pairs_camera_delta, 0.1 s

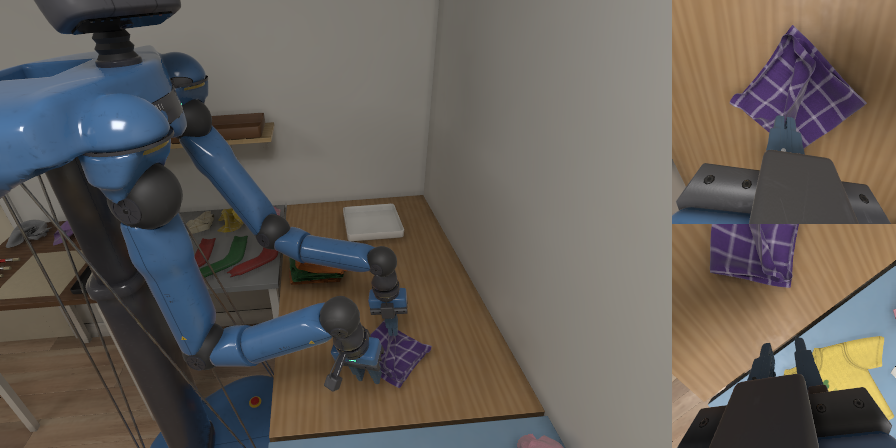R 73 334 869, 29 72 63, 91 0 -42, 28. L 155 285 1061, 19 87 46, -97 9 23, 2. Camera 895, -5 -85 -53

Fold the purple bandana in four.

R: position x=+0 y=+0 z=+0 | L: position x=+18 y=+1 z=+0 rotation rx=-1.0 ry=+1.6 rz=-2.5 grip=-2
